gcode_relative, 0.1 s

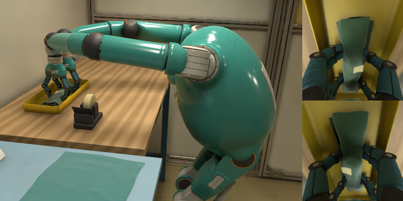R 649 -12 881, 0 1 -100, -100 -4 0, 42, tips 0 -30 145, 12 29 147, -12 28 146. L 647 91 882, 1 1 -100, 100 3 1, 41, tips 0 31 145, 12 -27 147, -12 -28 147. Base. Camera 29 1275 1364, 16 -92 -36, -98 -19 3

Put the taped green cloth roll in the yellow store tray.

T1 G91 G1 X0.0 Y0.0 Z0.0 A0.0 B0.0 C0.0 S64.9
T1 M100 (thumb) 0.0 -1.4 0.6
T2 G91 G1 X0.0 Y0.0 Z0.0 A0.0 B0.0 C0.0 S65.6
T2 M100 (thumb) 0.0 2.1 -0.4
T2 M100 (index) 0.0 -1.9 -0.3
T2 M100 (middle) 0.0 -1.8 0.3
